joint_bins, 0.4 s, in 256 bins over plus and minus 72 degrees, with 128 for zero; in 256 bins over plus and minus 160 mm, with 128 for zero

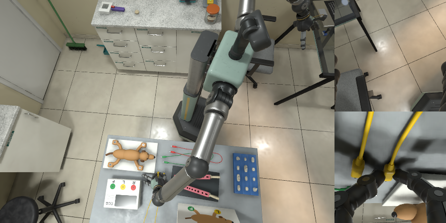R joints -19 103 -92 68 0 59 -132, -90 -711 18, -32 42 -85, -80 -60 0, 8, tips 0 -15 145, 23 100 132, 0 10 146, -23 98 134. L joints 46 128 -19 142 -51 12 -140, 420 406 391, 68 0 -73, -12 -99 -11, 126, tips 0 76 145, 23 -74 147, 0 -74 147, -23 -74 147. Torso joints 739. Base. Camera 8 -641 1263, -18 28 -94, 90 43 -4

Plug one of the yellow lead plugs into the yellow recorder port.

129 135 124 132 131 131 129 0 128 127 129 128 123 132 128 130 131 128 121 133 128 128 128 128 128 128 128 255 128 128 128 128 128 128 128 128 128 128 128 128 128 128 128 128
